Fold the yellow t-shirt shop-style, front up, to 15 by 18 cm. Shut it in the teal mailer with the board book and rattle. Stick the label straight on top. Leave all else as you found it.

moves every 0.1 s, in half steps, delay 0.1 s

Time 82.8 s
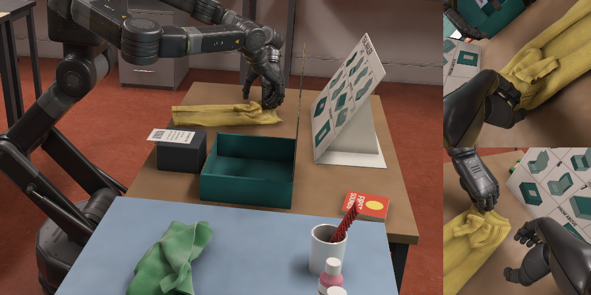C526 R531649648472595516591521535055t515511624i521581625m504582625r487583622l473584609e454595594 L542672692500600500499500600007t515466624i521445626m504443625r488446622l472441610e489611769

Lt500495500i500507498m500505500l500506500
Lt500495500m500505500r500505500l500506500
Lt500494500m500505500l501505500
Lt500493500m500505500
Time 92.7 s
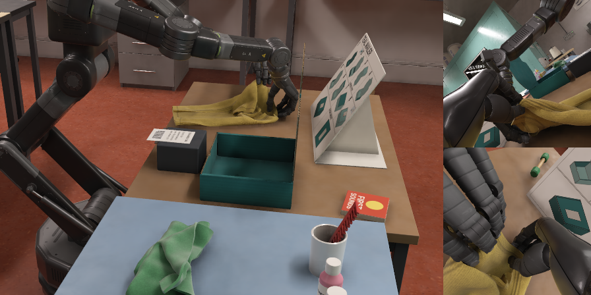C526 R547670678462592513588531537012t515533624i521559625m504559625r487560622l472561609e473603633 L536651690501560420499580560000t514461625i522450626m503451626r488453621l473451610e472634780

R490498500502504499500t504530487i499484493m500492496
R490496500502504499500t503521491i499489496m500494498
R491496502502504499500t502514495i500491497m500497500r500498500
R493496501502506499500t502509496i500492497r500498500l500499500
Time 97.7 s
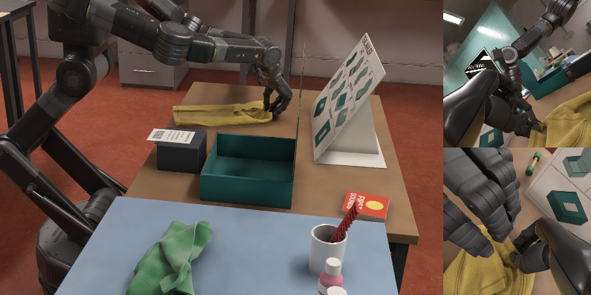C526 R543670679466592519592528529000t515541623i521553625m504552624r487549622l472551609e470604624 L536647694501562421499579562030t515476625i521431625m504431625r488431621l473428610e472633784

L497466557517494502500e499466562
L495470561521492501500e494460572
L492474563522490502500e490458570
L491478566522488502500
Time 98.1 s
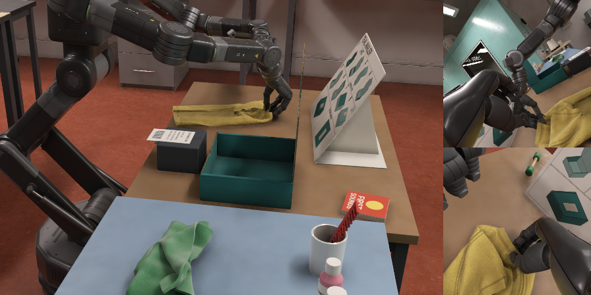C526 R543670679466592519592528529000t515541623i521553625m504552624r487549622l472551609e470604624 L536641706504570429496571570030t515476625i521431625m504431625r488431621l473428610e471626797

L491478569524488501500
R497498500 L489484566522490502500
L489486560521490504500
L492492550517492502500
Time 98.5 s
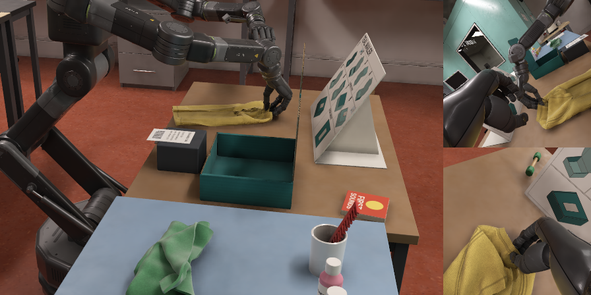C526 R543670679466592519592528529000t515541623i521553625m504552624r487549622l472551609e470604624 L535637720508581442488559580030t515476625i521431625m504431625r488431621l473428610e467618810

L494494538513494500500
L495498519508498501500
hold
hold
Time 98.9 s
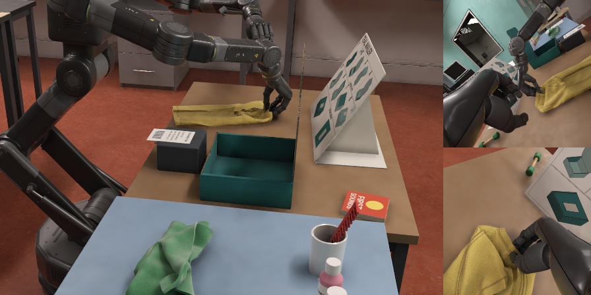C526 R543670680466592519592528529000t515541623i521553625m504552624r487549622l472551609e470604624 L534637729510586451484550585030t515476625i521431625m504431625r488431621l473428610e464613816

hold
hold
R496488498497502497500
R493480498495504494500
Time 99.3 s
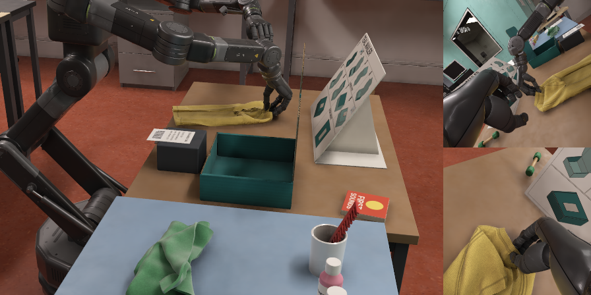C526 R543670680466592519592528528000t515541623i521553625m504552624r487549622l472551609e470604624 L534637729509587451484550585030t515476625i521431625m504431625r488431621l473428610e464613816

R489470499494506489500
R485464497492508486500
R480460498492508486500
R479458499492510483500e494468467
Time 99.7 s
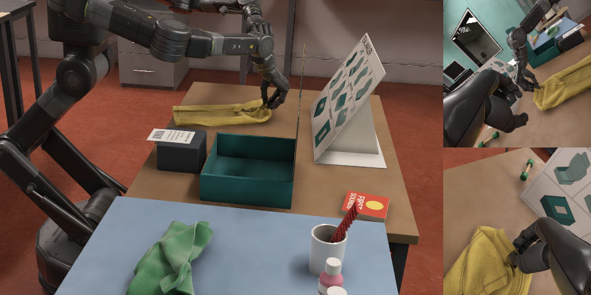C526 R541664679475596515595521523000t515541623i521553625m504552624r487549622l472551609e469600619 L534637729509587451484550585030t515476625i521431625m504431625r488431621l473428610e465613816

R476460499490510485500
R475462497492508486500
R472464500491506489500
R469466497492504491500
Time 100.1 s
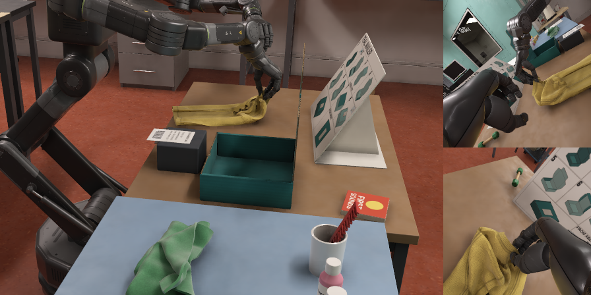C526 R537656679486598510598512515000t514541623i521553625m504553624r487549622l472551609e467594612 L534637729509587451484550585030t515476625i521431625m504431625r488431621l473428610e465613816

R465468498492504491500
R463468496492504491500
R460470499492504491500
R460474499492506491500
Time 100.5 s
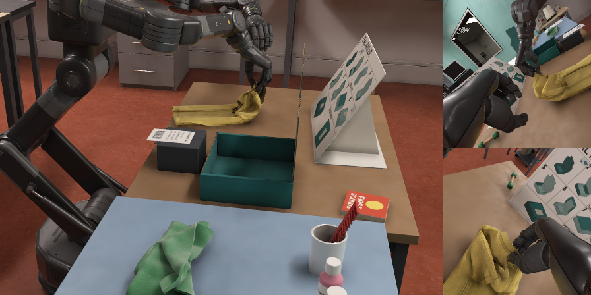C526 R531650678494600505599506512000t514541623i521553625m504553624r487549622l472551609e465591607 L534637729509587451484550585030t515476625i521431625m504431625r488431621l473428610e465613816

R458478498492506491500
R458480498492504491500
R458484498497502490500e490490485
R456486497500502487500
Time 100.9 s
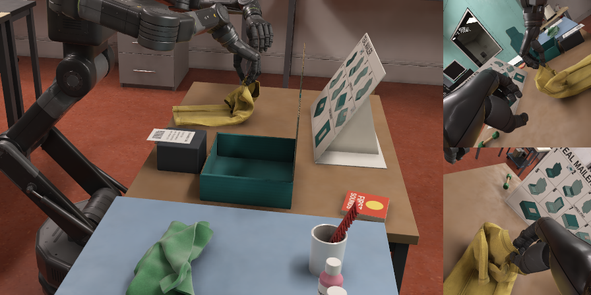C526 R522645678502600500600498508000t514541623i521553625m504553624r487549622l472551609e463589603 L534637729509587451484550585030t515476625i521431625m504431625r488431621l473428610e465613816

R455490495500500484500
R455492495500500484500
R455492495502500486500
R453492496502500486500
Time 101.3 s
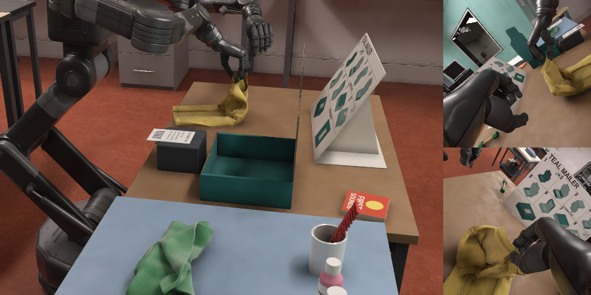C526 R513643677513599501599487507000t514541623i521553625m504553624r487549622l472551609e459590599 L534637729509587451484550585030t515476625i521431625m504431625r488431621l473428610e465613816

R455494498502500486500
R458496495500502487500e488508489
R466496496500502490500e492504491
R475498497501500492500
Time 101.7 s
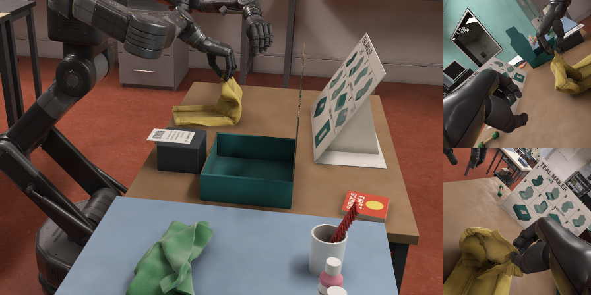C526 R505642677523597501597477507000t514541623i521553625m504553624r487549622l472551609e456592596 L534637729509587451484550585030t515476625i521431625m504431625r488431621l473428610e465613816

R486500498
hold
R497498500
hold
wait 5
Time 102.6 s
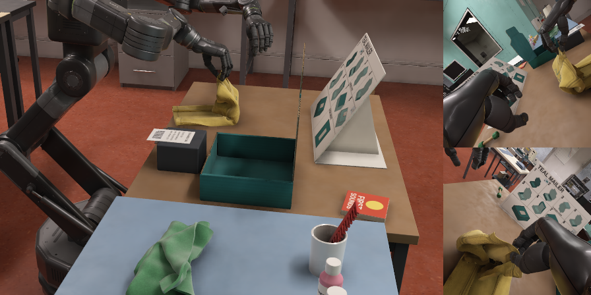C526 R504643677524597502597476507000t514541623i521553625m504553624r487549622l472551609e456593596 L534637729509587451484550585030t515476625i521431625m504431625r488431621l473428610e465613816

R492500496500500497500
R485502494499500496500
R475504492499500493500
R470504491501500492500
R467506491502500490500
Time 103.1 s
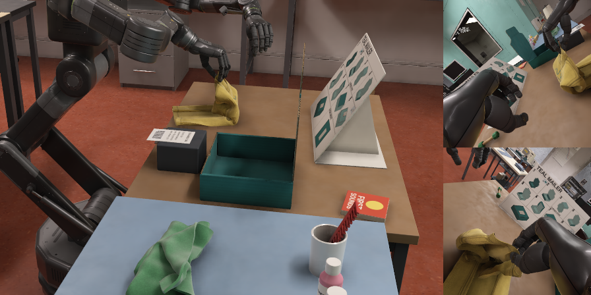C526 R501643676527596501596473507000t514541623i521553625m504553624r487549622l472551609e454595595 L534637729509587451484550585030t515476625i521431625m504431625r488431621l473428610e465613816

R466508489501500489500
R466508489501500489500
R464510490501500489500e484514490
R465510492500500490500
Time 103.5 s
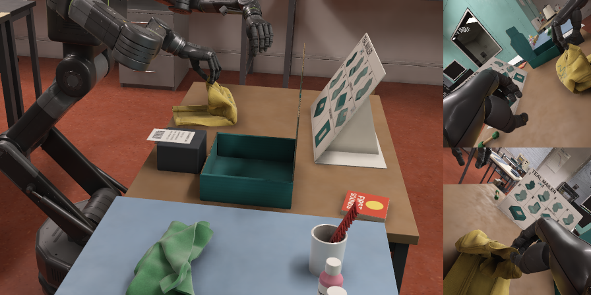C526 R495645674534594502594466507000t514541623i521553625m504553624r487549622l472551609e450599592 L534637729509587451484550585030t515476625i521431625m504431625r488431621l473428610e465613816

R467510494500500490500
R467512491501500489500
R467514491501500489500
R468514492500500490500
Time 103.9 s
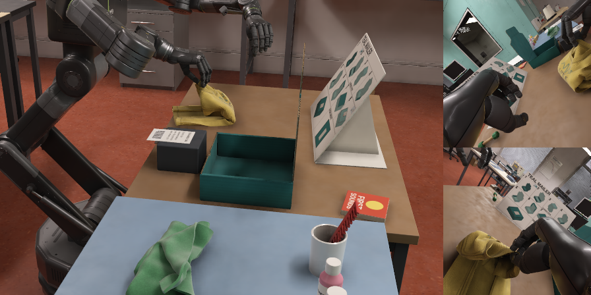C526 R489647672541591503591459507000t514541623i521553625m504553624r487549622l472551609e447603590 L534637729509587451484550585030t515476625i521431625m504431625r488431621l473428610e465613816

R468516495500500490500
R468518495501500489500
R469520494501500489500
R471520495501500492500e484520500
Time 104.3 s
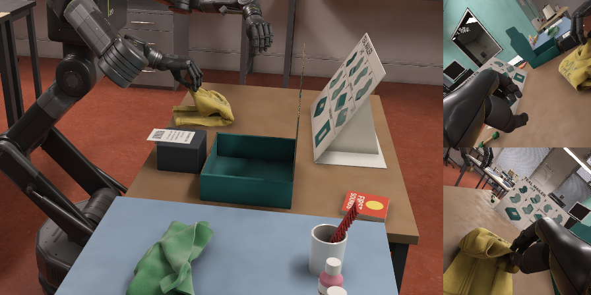C526 R482651671548588503587452506000t514541623i521553625m504553624r487549622l472551609e443608590 L534637729509587451484550585030t515476625i521431625m504431625r488431621l473428610e465613816

R471522495501500492500e486520501
R472520497501500492500e486522501
R475520497501500492500e486522501
R480516498499500493500
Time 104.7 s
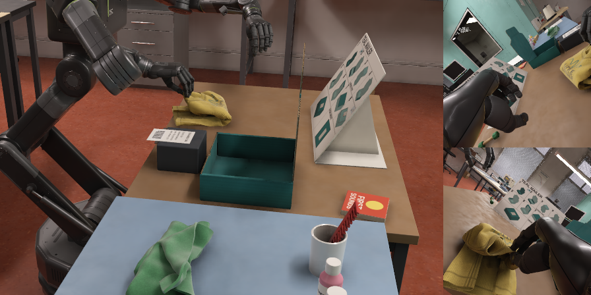C526 R477655670554584504584446506000t514541623i521553625m504553624r487549622l472551609e439613589 L534637729509587451484550585030t515476625i521431625m504431625r488431621l473428610e465613816

R486512498501500494500
R492506499
hold
hold
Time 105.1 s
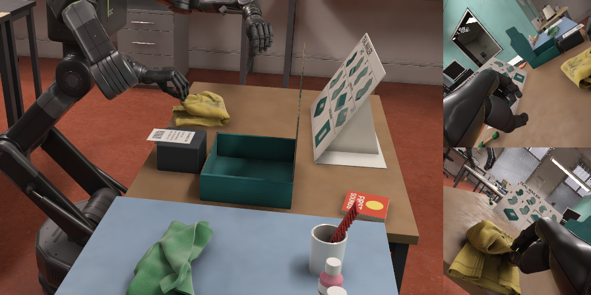C526 R474658670557582504582443506000t514541623i521553625m504553624r487549622l472551609e437616590 L534637729509587451484550585030t515476625i521431625m504431625r488431621l473428610e465613816

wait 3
R500500500
hold
hold
R499498498
hold
hold
R497502500499500498500
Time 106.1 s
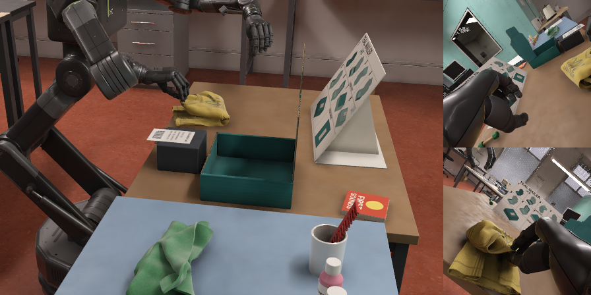C526 R474658670557582504582443506000t514541623i521553625m504553624r487549622l472551609e437616590 L534637729509587451484550585030t515476625i521431625m504431625r488431621l473428610e465613816

R494506499500500497500
R490512498501500494500
R489514496501500494500e479516496
R487518497501500494500e473520496
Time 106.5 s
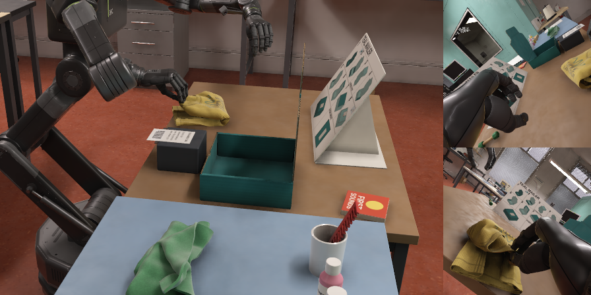C526 R473660670559580504580441506000t514541623i521553625m504553624r487549622l472551609e436617590 L534637729509587451484550585030t515476625i521431625m504431625r488431621l473428610e465613816

R489520499501498494500e475520497
R490520498501498492500
R490520498501500492500
R493520498501500492500
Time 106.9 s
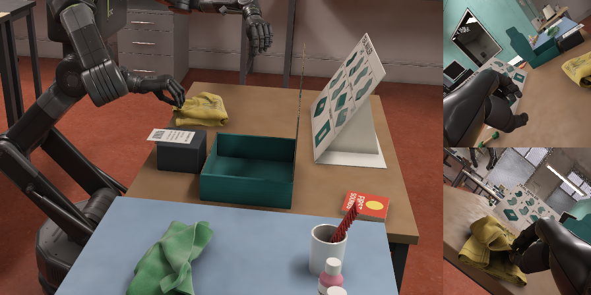C526 R471664670563578505577437506000t514541623i521553625m504553624r487549622l472551609e431621590 L533637729509587451484550585030t515476625i521431625m504431625r488431621l473428610e465613816

R494520499501500492500
R496516501
R496510501500500497500e488510502
R497504500500500497500
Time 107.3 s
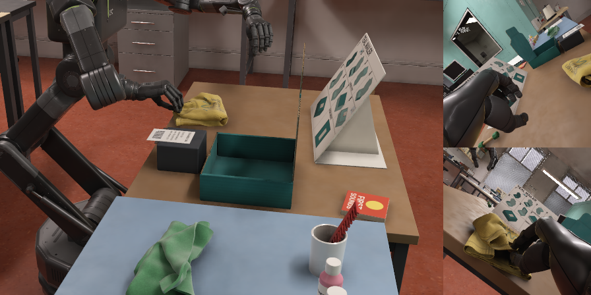C526 R470668670566575505574433506000t514541623i521553625m504553624r487549622l472551609e430624591 L534637729509587451484550585030t515476625i521431625m504431625r488431621l473428610e465613816

hold
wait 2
Rt501505499i500496499m500500501r500501500l500501500
Rt501497500i500503500m500506501r500508500l499507501
Rt501489501i500510500m500511501r500512500l499513501
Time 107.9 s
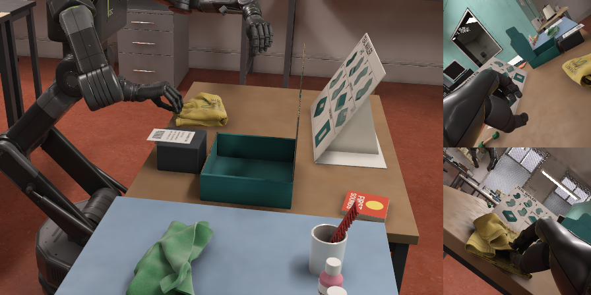C526 R470668670567574505574433506000t514541623i521553625m504553624r487549622l472551609e428625591 L534637729509587451484550585030t515476625i521431625m504431625r488431621l473428610e465613816

Rt501486501i500513500m500513500r500517501l500516500
Rr500511500l501511499
Rm500504500r500507500l501507499
hold
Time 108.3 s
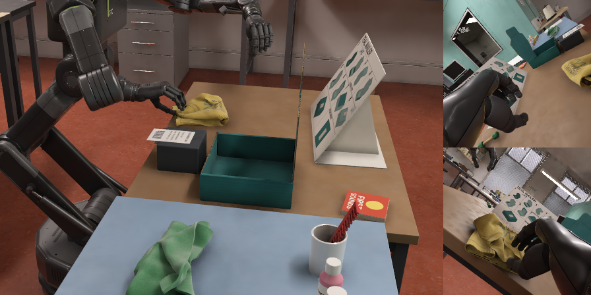C526 R470668670567574505574433506023t515528624i521566625m504566625r487565622l472567609e428625591 L534637729509587451484550585030t515476625i521431625m504431625r488431621l473428610e465613816

Rl500501500
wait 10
R489494499
R476490499
R463484499e471508493
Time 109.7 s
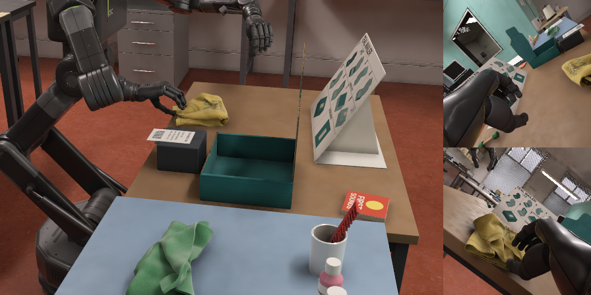C526 R470668670567574505574433506025t515527624i521566625m504566625r487567622l472569609e428625591 L534637729509587451484550585030t515476625i521431625m504431625r488431621l473428610e465613816

R458478498500500503500e459508487
R467472491499494506500
R482470487498486507500
R493470482498478510500
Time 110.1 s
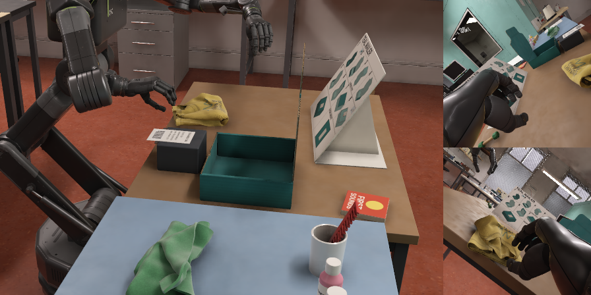C526 R462664669565575506575434507025t515527624i521566625m504566625r487567622l472569609e422625588 L533637729509587451484550585030t515476625i521431625m504431625r488431621l473428610e465613816

R498472481497476513500
R499482486e474450464
R499492496500494503500
hold
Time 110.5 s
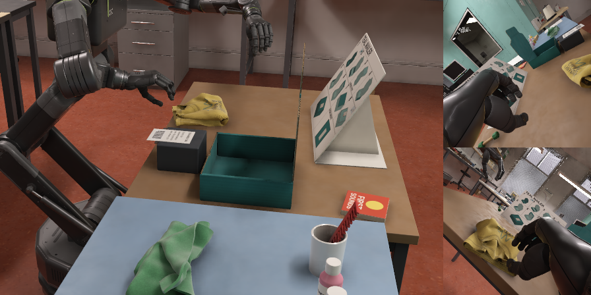C526 R461659666559580513578440519024t515527624i521566625m504566625r487567622l472569609e417612579 L534637729509587451484550585030t515476625i521431625m504431625r488431621l473428610e465613816

R500498500
hold
hold
Lt505498500i500495501m500499500
Lt528485497i501476500m500488503r499494502l499499500
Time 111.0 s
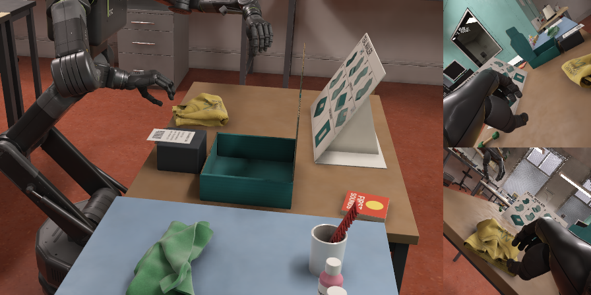C526 R461659666559580513577440520024t515527624i521566625m504566625r487567622l472569609e416612578 L533637729509587451484550585030t515476625i521431625m504431625r488431621l473428610e465613816

Lt548465485i503451491m500458502r498477502l496490499
Lt547447468i505441479m500439493r496447493l493476495
Lt522439456i504453476m500432475r496435478l490459484
Lt496450461i503472480r497453479l492463481
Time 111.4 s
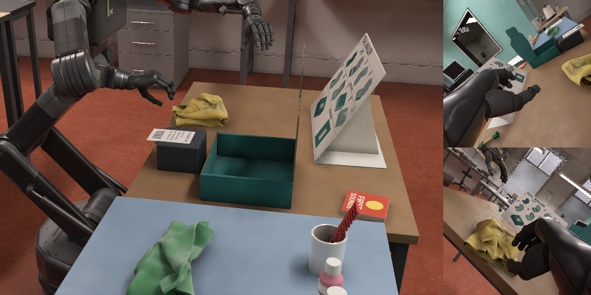C526 R461659666559580513577440520024t515527624i521566625m504566625r487567622l472569609e416612578 L533637729509587451484550585043t567437605i525377614m504381626r485394622l468412607e465613816

Lt487471477r499478485l495474481
Lt491488490i501494494m501492492r500492492
Lt494496498r500495494l499494494
Rt500494500i500506500m500507500r500506500l500507500 L495502497
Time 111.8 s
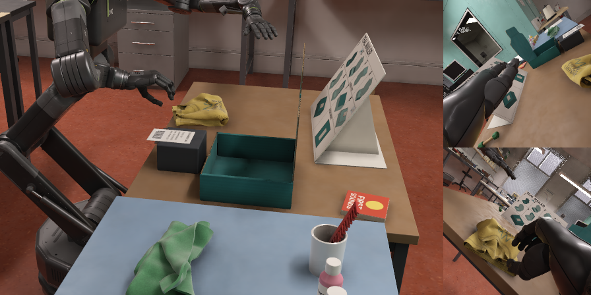C526 R461659666559580513577440520024t515527624i521566625m504566625r487567622l472569609e416612579 L533636729509587451484550585030t559398574i527358598m504348603r483358601l461379587e465613816

R500498497500502497500t500488500i500512500m500512500r500511500l500511500 L482508491t497499501
R498500494502502496500t500483500i500517500m500517500r500515500l501514500 L472518484e488502510
R495502494501504494500r500513500l500512500 L461526477499502498500l500500499e485506510
R492504493502504493500l500508500 L453532471497504500500l500501500
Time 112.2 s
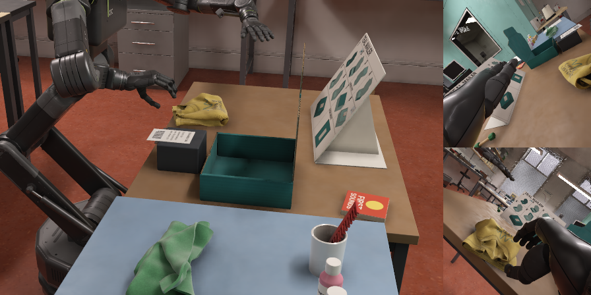C526 R461659665560579513577438518051t515514624i521580626m504580625r487579622l473581609e416612579 L530639727509587451484550585030t556396575i527357597m505346602r483356597l460377585e463613817

R493506495502504493500 L450536466
R493506495501504492500 L451536462500504500500
R492508496502504490500 L453538461
R489510496502506490500 L455538460500504500500
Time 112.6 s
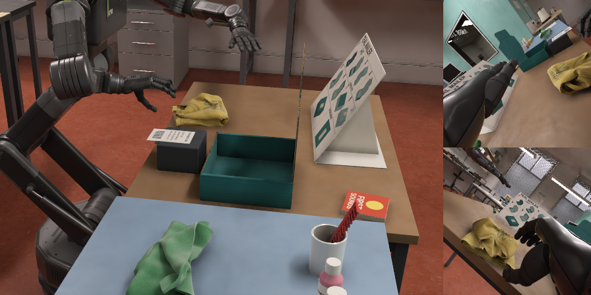C526 R459660664565575512573434515060t515509624i521584625m504584625r487585622l472587609e415614579 L520647720508586450487551585030t556396575i527357597m505346602r483356597l461378585e460616818

R489512499501506492500 L456536455
R487514500501504492500 L458536454498504501500
R486514501502504493500 L464536455
R486514501502504493500 L466536455499502498500e505518481
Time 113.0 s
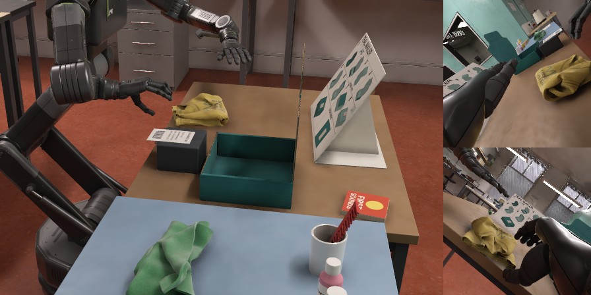C526 R457663664570570511569429512060t515509624i521584625m504584625r487585622l472587609e414619581 L511655710506586449488551585030t556396575i527357597m505346602r483356597l461378585e459621816

R486516501502504490500 L468534451499504498500
R484518503502506490500e486528514 L473532450
R483518504501506492500e478530515 L475534450
R479522506501510489500e479540525 L477534449500502500500
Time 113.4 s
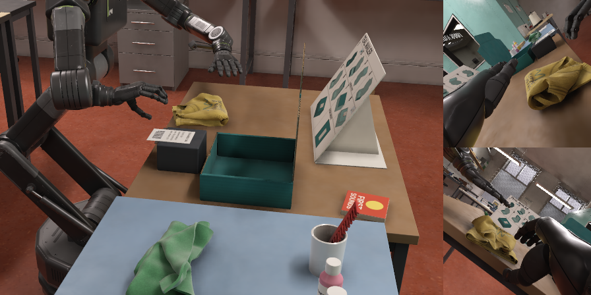C526 R454666664575566509565425508060t515509624i521584625m504584625r487585622l472587609e412624584 L504662700506586449490552585030t556396575i527357597m505346602r483356597l461378585e460625811

R474526513500514484500e480556539 L477534446500504500500
R469530519501518482500e469566551 L482530445
R465534523501518482500e457566555 L484530449500502500500
R465532523500516484500e453554550 L488522453499502498500
